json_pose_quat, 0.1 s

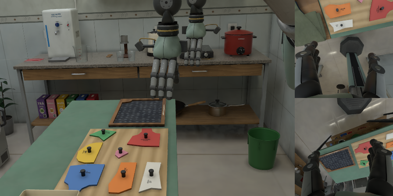R 445 -195 310, 0 0 -100, 0 100 0, 126, tips 0 -75 145, 23 74 147, 0 74 147, -23 74 147. L 436 212 314, 0 0 -100, 0 -100 0, 126, tips 0 76 145, 23 -74 147, 0 -74 147, -23 -74 147. Base. Camera 185 1019 570, 35 -88 -33, -93 -36 -4
{"right": {"position": [0.445, -0.195, 0.310], "rotation": [0.001, 0.000, -1.000, -0.001], "gripper": 0.126, "thumb": [0.000, -0.075, 0.145], "index": [0.023, 0.074, 0.147], "middle": [0.000, 0.074, 0.147], "ring": [-0.023, 0.074, 0.147]}, "left": {"position": [0.436, 0.212, 0.314], "rotation": [0.000, -1.000, 0.000, 0.001], "gripper": 0.126, "thumb": [0.000, 0.076, 0.145], "index": [0.023, -0.074, 0.147], "middle": [0.000, -0.074, 0.147], "ring": [-0.023, -0.074, 0.147]}, "base": [0.000, 0.000, 0.000]}

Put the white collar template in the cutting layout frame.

{"right": {"position": [0.445, -0.194, 0.310], "rotation": [0.000, 0.000, -1.000, 0.000]}, "left": {"position": [0.436, 0.213, 0.314]}, "base": [0.016, 0.004, 0.104]}
